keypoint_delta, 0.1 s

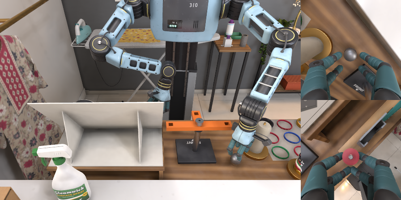R 13 692 788, -24 94 -23, -69 0 72, 25, tips 19 -21 130, 19 20 130, -19 5 125, -19 -5 125. L 333 701 563, 0 100 0, -72 0 -70, 39, tips 19 28 131, 19 -28 131, -19 -27 131, -19 27 131. Base. Camera 780, -1 61 79, 100 2 0

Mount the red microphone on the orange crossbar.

R500495500491500511511500490t500524489i500462479m500479487r500521487 L500500500504500503497500497t500500500m500500500r500500500
